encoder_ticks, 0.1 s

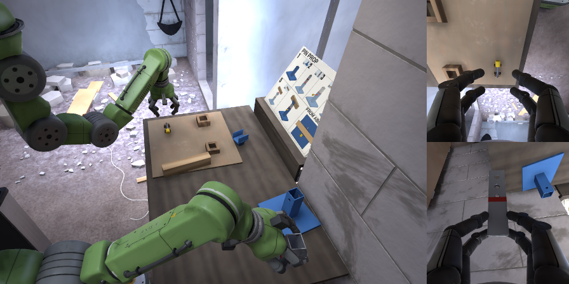R joints 0 -6 68 63 153 98 64, 674 -181 280, 69 4 -73, 2 100 8, 27, tips 19 -21 146, 18 22 146, -18 22 146, -18 -22 146. L joints 39 -1 47 80 64 -165 35, 398 511 174, -2 20 -98, -100 -9 0, 48, tips 18 32 147, 18 -32 147, -18 -32 147, -18 32 147. Torso joints 747. Base. Camera 465 -423 825, 11 73 -67, 99 -14 1
2043,1981,2822,2763,3783,3161,2780,27,19,-21,146,18,22,146,-18,22,146,-18,-22,146,2495,2037,2581,2953,2776,174,2444,48,18,32,147,18,-32,147,-18,-32,147,-18,32,147,747,0,0,2048

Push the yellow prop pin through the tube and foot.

2041,1978,2821,2766,3783,3159,2782,12,18,3,135,18,-13,129,-18,-13,129,-18,11,132,2496,2042,2569,2960,2771,181,2437,48,18,32,147,18,-32,147,-18,-32,147,-18,32,147,746,0,0,2048
